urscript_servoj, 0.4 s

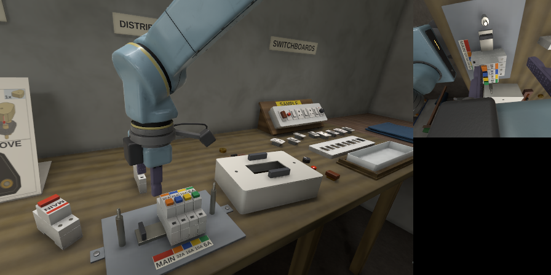R joints -1 10 26 119 -22 62 -81, 407 158 123, 0 0 -100, 100 8 0, 72. Torso joints 395. Camera 106 238 333, 81 -48 -35, -49 -87 6
servoj([-0.0261, 0.1699, 0.4530, 2.0691, -0.3876, 1.0754, -1.4096])
rq_move(0)
set_torso([0.395])

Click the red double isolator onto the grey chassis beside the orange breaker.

servoj([-0.1611, 0.3540, 0.5118, 1.8313, -0.5313, 1.1825, -1.4780])
